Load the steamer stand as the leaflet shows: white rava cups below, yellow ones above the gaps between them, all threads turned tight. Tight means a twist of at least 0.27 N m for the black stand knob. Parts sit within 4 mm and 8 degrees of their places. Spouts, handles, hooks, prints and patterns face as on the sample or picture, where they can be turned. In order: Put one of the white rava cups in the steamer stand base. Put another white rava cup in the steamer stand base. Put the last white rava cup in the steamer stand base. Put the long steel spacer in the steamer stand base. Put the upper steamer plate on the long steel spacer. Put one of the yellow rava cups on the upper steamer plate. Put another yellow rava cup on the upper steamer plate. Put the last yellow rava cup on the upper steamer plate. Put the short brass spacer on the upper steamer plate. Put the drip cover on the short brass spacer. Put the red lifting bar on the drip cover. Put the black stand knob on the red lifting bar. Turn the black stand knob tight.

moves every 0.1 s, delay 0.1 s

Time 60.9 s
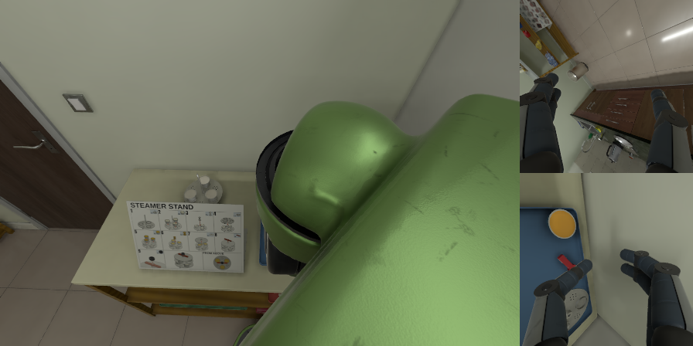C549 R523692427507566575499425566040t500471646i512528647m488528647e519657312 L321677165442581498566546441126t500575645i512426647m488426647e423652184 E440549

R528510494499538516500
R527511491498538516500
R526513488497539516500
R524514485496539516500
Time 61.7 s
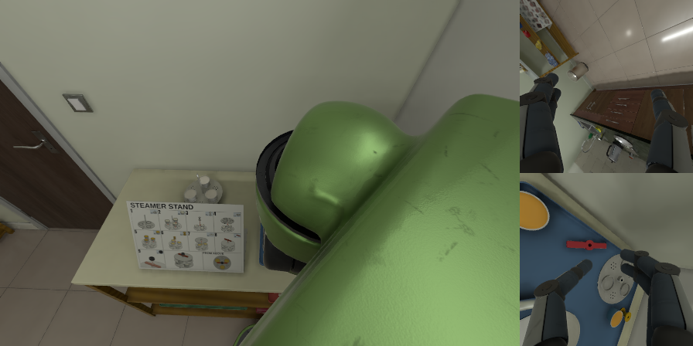C549 R540701420538579548574443536040t500471646i512528647m488528647e522656314 L321677165442581498566546441126t500575645i512426647m488426647e423652184 E440549

R511514478492537517500
R508513477491537517500
R505512476490537516500
R502511475489537516500
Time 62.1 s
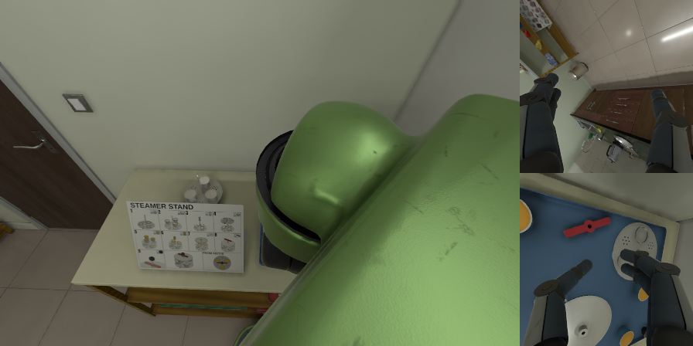C549 R543706413538589525591460506040t500471646i512528647m488528647e524655315 L321677165442581498566546441126t500575645i512426647m488426647e423652184 E440549

R499510475488536517500
R496508476488536517500
R494507477487536517500
R491505478486535517500
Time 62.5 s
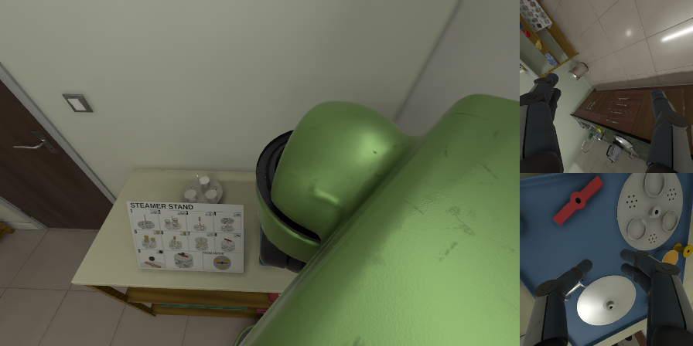C549 R542709405526597500593475474040t500471646i512528647m488528647e526655316 L321677165442581498566546441126t500575645i512426647m488426647e423652184 E440549

R489503479485535518500
R487501480485534518500
R485499482484534519500
R484498484483533519500
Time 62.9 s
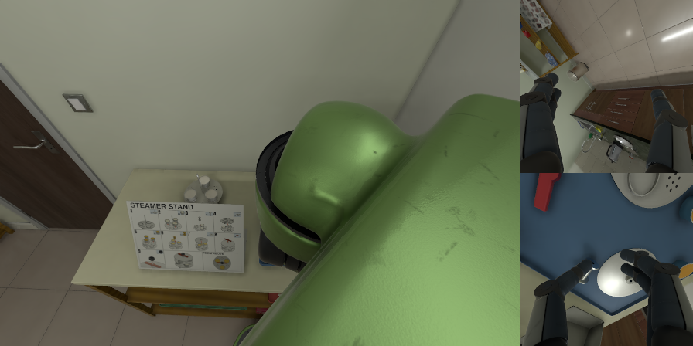C549 R538710398504598479581485444040t500471646i512528647m488528647e528655317 L321677165442581498566546441126t500575645i512426647m488426647e423652184 E440549

R483496486483533519500
R482495489482532519500
R482494491482532519500
R482495494481531520500
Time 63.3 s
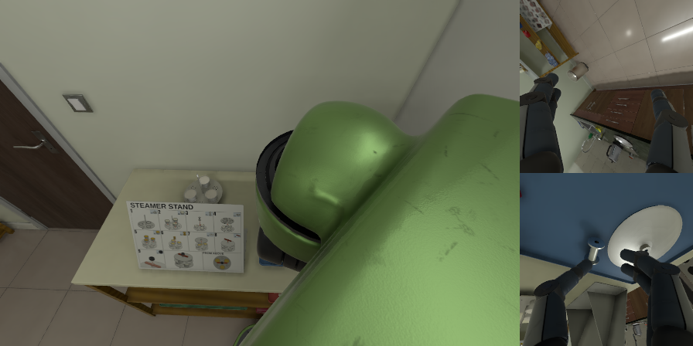C549 R532709394474590465560486421040t500471646i512528647m488528647e530654318 L321677165442581498566546441126t500575645i512426647m488426647e423652184 E440549

R483497496481530520500
R486506498483526518500
R490519499487520514500
R494526500492513509500
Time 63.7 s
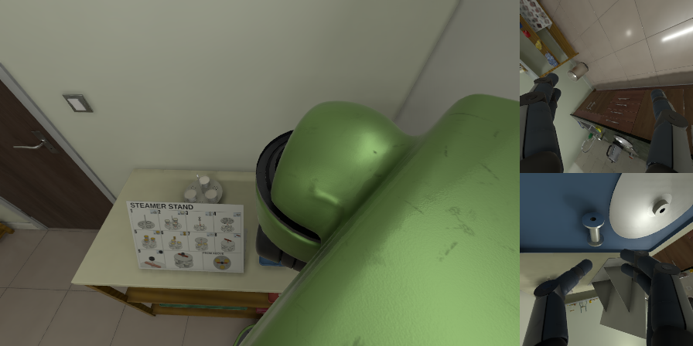C549 R527709393448576461539480410040t500471646i512528647m488528647e531654318 L321677165442581498566546441126t500575645i512426647m488426647e423652184 E440549

R497526500496507505500
R499519499
hold
hold
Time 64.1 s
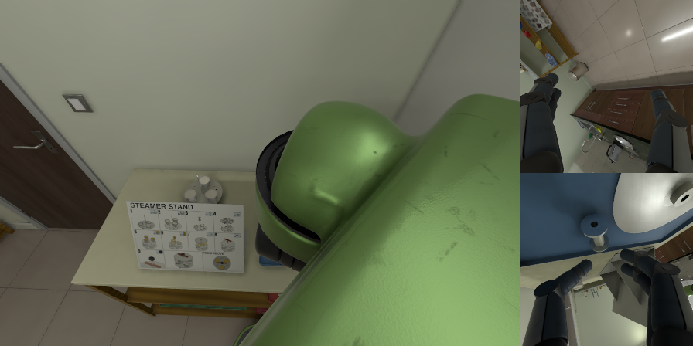C549 R524717393438568462530476408040t500471646i512528647m488528647e533652320 L321677165442581498566546441126t500575645i512426647m488426647e423652184 E440549

hold
hold
R501506500
R501512501
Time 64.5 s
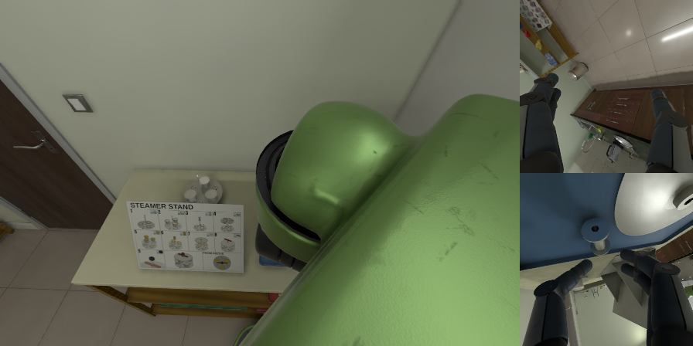C549 R525717393438569462530476408040t500471646i512528647m488528647e533652320 L321677165442581498566546441126t500575645i512426647m488426647e423652184 E440549

R501519501
R501522500
R501522499
R501519499
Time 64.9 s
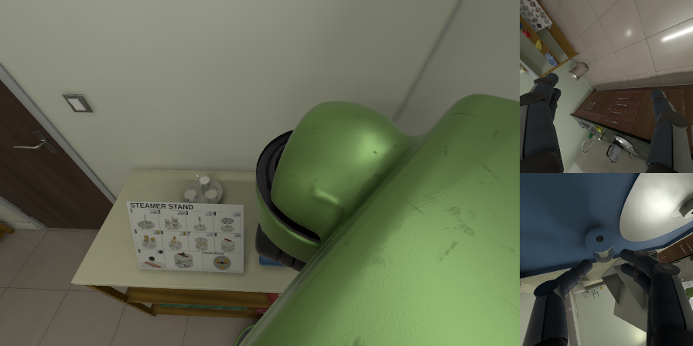C549 R525723393438568462530476408040t500471646i512528647m488528647e534651323 L321677165442581498566546441126t500575645i512426647m488426647e423652184 E440549

R501513499
R500507499
hold
hold
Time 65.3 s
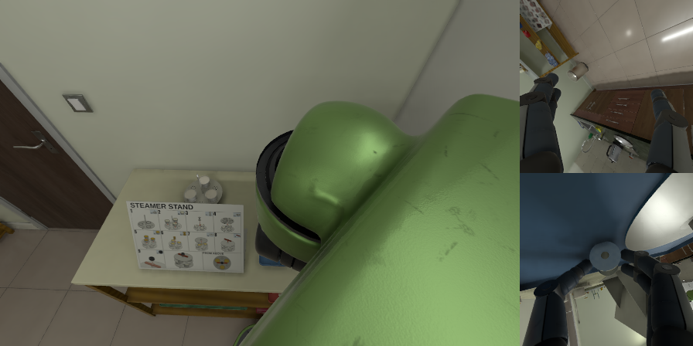C549 R525727393438569462530476408040t500471646i512528647m488528647e535650325 L321677165442581498566546441126t500575645i512426647m488426647e423652184 E440549

hold
Rt500505500i500495500m500495500
Rt500506500i500494500m500494500
Rt500506500m500494500
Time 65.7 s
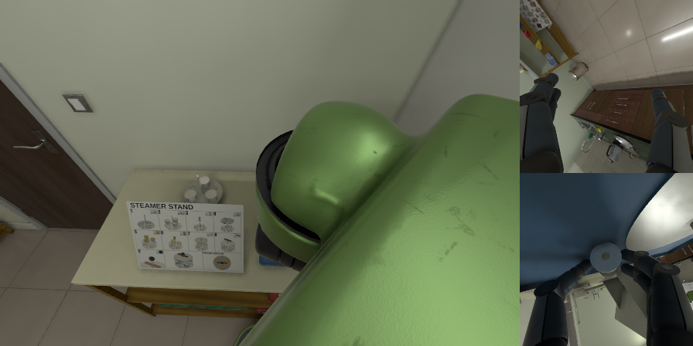C549 R525728393438569462530476408035t500473646i512526647m488526647e535650325 L321677165442581498566546441126t500575645i512426647m488426647e423652184 E440549

Rt500506500i500494500m500494500
Rt500506500i500494500m500494500
Rt500506500i500494500m500494500
Rt500506500i500494500m500494500
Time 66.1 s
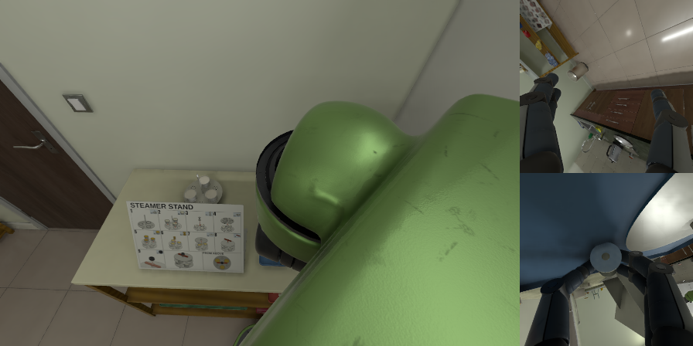C549 R525728393438569462530476408021t500481646i512519647m488519647e535650325 L321677165442581498566546441126t500575645i512426647m488426647e423652184 E440549

Rt500506500i500494500m500494500
Rt500506500i500494500m500494500
Rt500501499i500499499m500494499
Rt500504498i500496498m500497498
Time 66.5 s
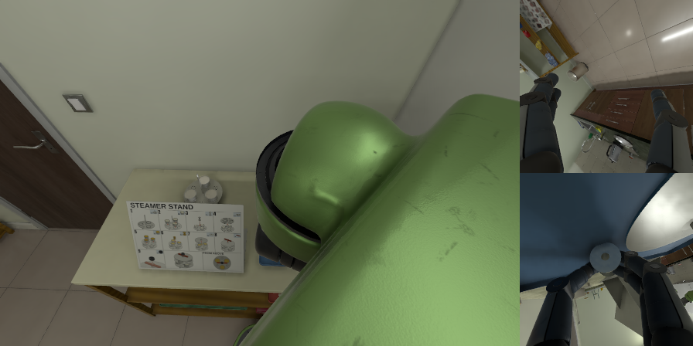C549 R525728393438569462530476408012t500485647i512515648m488514647e535650325 L321677165442581498566546441126t500575645i512426647m488426647e423652184 E440549

Rt500510496i500492497m500494497
Rt500515494i500489496m500492496
Rt500515493i500488495m500490496
Rt500514494
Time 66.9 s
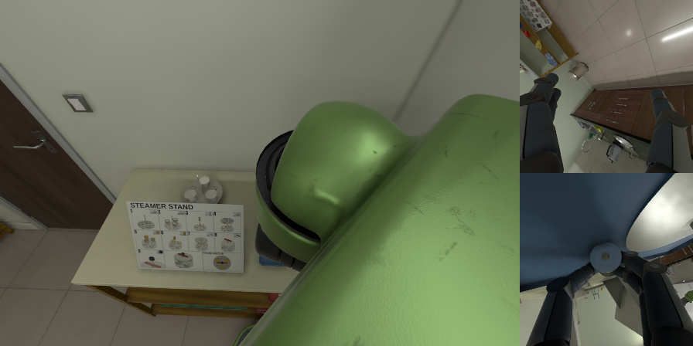C549 R525728393438569462530476408010t500486646i512515647m488512647e535650325 L321677165442581498566546441126t500575645i512426647m488426647e423652184 E440549

Ri500487495
hold
hold
R501491499
